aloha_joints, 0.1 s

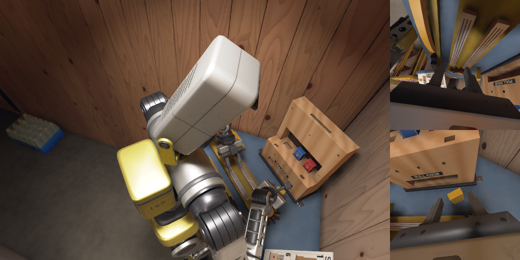R joints 1 30 -36 118 -4 -63 -136, 430 -145 70, 71 10 -69, 10 -99 -3, 58. L joints 6 24 -28 116 58 -83 -53, 318 41 84, -3 -64 -77, 100 -5 0, 44. Torso joints 473. Base. Camera -68 -329 1018, 27 55 -79, 89 -45 -1
[0.098, 0.421, -0.496, 2.017, 1.006, -1.456, -0.932, 0.40, 0.020, 0.520, -0.636, 2.067, -0.071, -1.101, -2.373, 0.52, 0.473, 0.000, 0.000, 0.000]

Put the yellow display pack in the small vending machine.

[0.099, 0.420, -0.496, 2.017, 1.006, -1.457, -0.931, 0.40, -0.016, 0.607, -0.635, 2.050, -0.063, -0.885, -2.422, 0.52, 0.473, 0.000, 0.000, 0.000]
